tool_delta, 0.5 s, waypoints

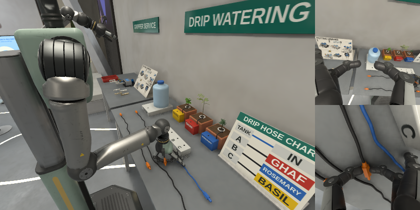R 24 650 577, 7 100 -3, 99 -7 -11, 10, tips 0 -17 129, 23 89 139, 0 11 129, -23 96 134. L -298 52 1160, 76 53 37, 44 -2 -90, 28, tips 0 24 129, 23 -102 129, 0 -22 131, -23 -102 129. Base. Camera 1452, -1 46 89, 100 3 0

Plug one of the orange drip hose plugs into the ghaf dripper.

R457533482502500500490t500513492i500489505m500481488r500489507 L500500500500500500501t500500500i500499499m500500500r500499499 B500500500
